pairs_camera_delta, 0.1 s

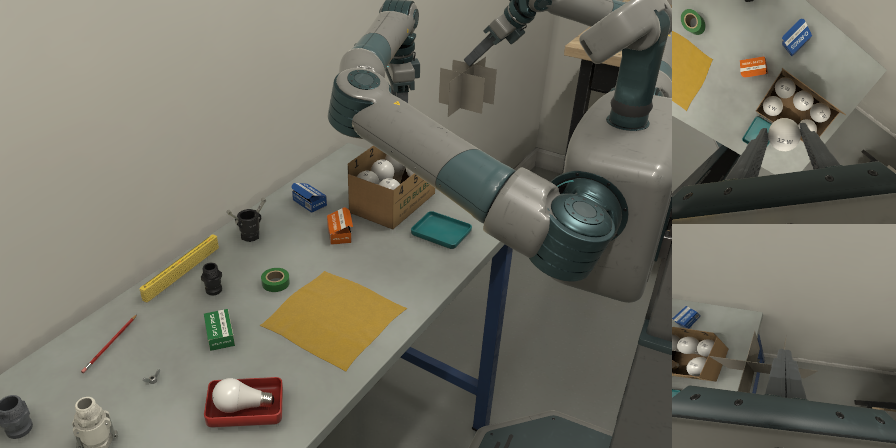R 352 -430 1845, -48 43 76, 60 -47 64, 0. L 147 -226 1644, 6 82 57, -10 -57 82, 59. Base. Camera 993, -3 -82 -57

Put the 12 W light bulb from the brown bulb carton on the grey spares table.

R: position x=-1 y=+0 z=-1 rotation rx=+0.0 ry=+0.1 rz=+0.0 | L: position x=-26 y=+36 z=-54 rotation rx=+0.3 ry=+2.5 rz=-3.2 grip=-3 | base forward=+0 left=+0 turn_left=+0.0
